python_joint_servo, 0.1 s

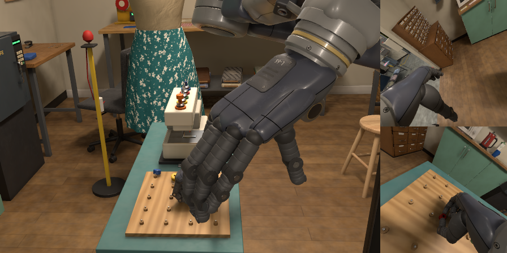R joints 89 19 -118 90 0 -47 40, 444 -136 17, 0 13 -99, 100 -4 0, 3, tips 17 32 107, 18 57 109, 6 44 74, -10 40 66, -21 39 60. L joints -3 106 73 106 -73 -100 -83, 379 470 451, 0 0 -100, -96 -29 0, 96, tips 15 12 123, 21 -106 124, 4 -106 125, -13 -107 122, -28 -104 102. Torso joints 667. Base. Camera 437 805 661, 0 -92 -39, -100 2 -4
right.servo_j([1.551, 0.332, -2.053, 1.574, 0.005, -0.817, 0.700])
right.gripper.move(0.003)
right.move_thumb(0.017, 0.032, 0.107)
right.move_index(0.018, 0.057, 0.109)
right.move_middle(0.006, 0.044, 0.074)
right.move_ring(-0.010, 0.040, 0.066)
right.move_little(-0.021, 0.039, 0.060)
left.servo_j([-0.054, 1.851, 1.266, 1.846, -1.273, -1.737, -1.449])
left.gripper.move(0.096)
left.move_thumb(0.015, 0.012, 0.123)
left.move_index(0.021, -0.106, 0.124)
left.move_middle(0.004, -0.106, 0.125)
left.move_ring(-0.013, -0.107, 0.122)
left.move_little(-0.028, -0.104, 0.102)
torso.move(0.667)
base.move(0.000, 0.000, 0.000)

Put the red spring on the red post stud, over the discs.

right.servo_j([1.551, 0.336, -2.052, 1.585, 0.010, -0.826, 0.698])
right.gripper.move(0.000)
right.move_thumb(0.018, 0.037, 0.103)
right.move_index(0.020, 0.052, 0.105)
right.move_middle(0.006, 0.044, 0.071)
right.move_ring(-0.010, 0.040, 0.063)
right.move_little(-0.021, 0.039, 0.057)
